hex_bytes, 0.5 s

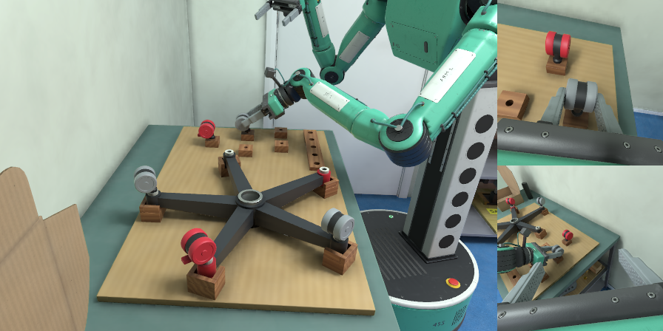R 80 195 1404, -62 46 -64, -74 -6 67, 110. L -1 456 1133, -82 57 4, 5 0 100, 41. Base. Camera 537, 1 48 88, 100 -1 0

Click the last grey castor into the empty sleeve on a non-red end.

8027FE8028008008000009EE41575F87683A7ADB98800800800
